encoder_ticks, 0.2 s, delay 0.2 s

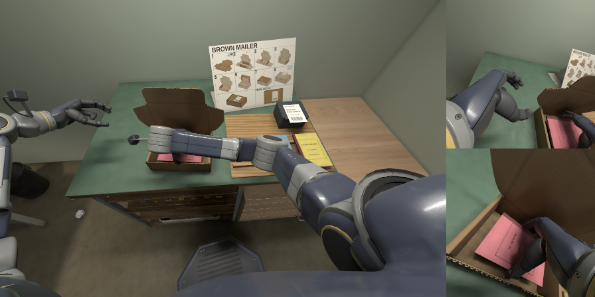R joints -3 57 -71 77 16 -95 83, 522 56 868, 0 0 -100, 96 -27 0, 96, tips 16 -16 121, 21 104 124, 4 102 125, -12 102 122, -28 98 105. L joints 56 61 -55 64 98 -65 10, 622 275 1011, 2 -82 -57, -100 -3 0, 58, tips 15 -10 124, 24 -83 125, 6 -83 125, -10 -40 66, -22 -39 60. Torso joints 567. Base. Head -14 54. Camera 105 -16 1418, 56 -15 -81, -25 -97 0
2010,2701,1241,2924,2233,962,2994,96,16,-16,121,21,104,124,4,102,125,-12,102,122,-28,98,105,2681,2743,1426,2778,3166,1307,2156,58,15,-10,124,24,-83,125,6,-83,125,-10,-40,66,-22,-39,60,567,0,0,2048,1884,2667

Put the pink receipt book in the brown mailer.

2011,2662,1224,2892,2202,1014,3007,89,13,2,124,21,92,127,5,93,126,-12,96,123,-28,98,105,2679,2744,1426,2775,3167,1307,2155,57,14,-11,124,23,-82,126,6,-83,125,-10,-40,66,-21,-39,60,567,0,0,2048,1886,2667
